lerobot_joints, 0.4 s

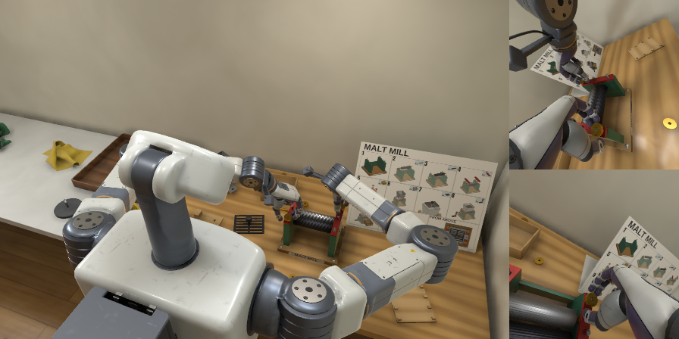R joints 75 38 -86 90 44 -71 71, 654 -187 873, -1 -1 -100, 98 -20 -1, 31, tips 15 24 125, 24 69 125, 6 69 125, -10 41 63, -22 39 59. L joints 79 25 -93 96 64 -49 27, 549 -38 876, 0 0 -100, -62 79 0, 29, tips 15 -25 124, 23 -69 125, 6 -69 125, -10 -40 63, -21 -39 57. Torso joints 671. Base. Camera -289 -301 1780, 71 31 -63, 38 -92 -3
{"right_j1.pos": 75.0, "right_j2.pos": 38.2, "right_j3.pos": -85.7, "right_j4.pos": 90.4, "right_j5.pos": 43.6, "right_j6.pos": -70.9, "right_j7.pos": 71.0, "right_grip.pos": 32, "right_thumb_x.pos": 15.0, "right_thumb_y.pos": 23.7, "right_thumb_z.pos": 124.6, "right_index_x.pos": 23.5, "right_index_y.pos": 69.4, "right_index_z.pos": 125.4, "right_middle_x.pos": 6.2, "right_middle_y.pos": 69.3, "right_middle_z.pos": 125.2, "right_ring_x.pos": -10.1, "right_ring_y.pos": 40.6, "right_ring_z.pos": 62.8, "right_little_x.pos": -21.6, "right_little_y.pos": 39.2, "right_little_z.pos": 58.9, "left_j1.pos": 79.3, "left_j2.pos": 24.8, "left_j3.pos": -93.3, "left_j4.pos": 96.2, "left_j5.pos": 63.6, "left_j6.pos": -49.4, "left_j7.pos": 27.0, "left_grip.pos": 30, "left_thumb_x.pos": 15.2, "left_thumb_y.pos": -24.8, "left_thumb_z.pos": 124.4, "left_index_x.pos": 23.5, "left_index_y.pos": -68.9, "left_index_z.pos": 125.1, "left_middle_x.pos": 6.0, "left_middle_y.pos": -69.1, "left_middle_z.pos": 125.5, "left_ring_x.pos": -9.7, "left_ring_y.pos": -40.2, "left_ring_z.pos": 63.5, "left_little_x.pos": -21.2, "left_little_y.pos": -38.7, "left_little_z.pos": 57.5, "t1.pos": 670.8, "forward.pos": 0.0, "left.pos": 0.0, "turn_left.pos": 0.0}

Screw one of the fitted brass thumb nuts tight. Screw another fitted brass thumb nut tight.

{"right_j1.pos": 77.3, "right_j2.pos": 43.7, "right_j3.pos": -88.1, "right_j4.pos": 85.7, "right_j5.pos": 68.8, "right_j6.pos": -47.7, "right_j7.pos": 21.3, "right_grip.pos": 32, "right_thumb_x.pos": 15.3, "right_thumb_y.pos": 23.4, "right_thumb_z.pos": 124.7, "right_index_x.pos": 23.5, "right_index_y.pos": 69.2, "right_index_z.pos": 125.4, "right_middle_x.pos": 6.2, "right_middle_y.pos": 69.2, "right_middle_z.pos": 125.3, "right_ring_x.pos": -10.1, "right_ring_y.pos": 40.6, "right_ring_z.pos": 65.3, "right_little_x.pos": -20.8, "right_little_y.pos": 39.6, "right_little_z.pos": 58.4, "left_j1.pos": 76.0, "left_j2.pos": 18.3, "left_j3.pos": -90.8, "left_j4.pos": 100.2, "left_j5.pos": 40.4, "left_j6.pos": -75.3, "left_j7.pos": 74.7, "left_grip.pos": 31, "left_thumb_x.pos": 15.4, "left_thumb_y.pos": -25.3, "left_thumb_z.pos": 124.3, "left_index_x.pos": 23.5, "left_index_y.pos": -68.9, "left_index_z.pos": 125.1, "left_middle_x.pos": 6.0, "left_middle_y.pos": -68.9, "left_middle_z.pos": 125.4, "left_ring_x.pos": -9.8, "left_ring_y.pos": -40.1, "left_ring_z.pos": 65.9, "left_little_x.pos": -21.1, "left_little_y.pos": -38.8, "left_little_z.pos": 59.0, "t1.pos": 670.1, "forward.pos": -0.1, "left.pos": 0.1, "turn_left.pos": 0.0}
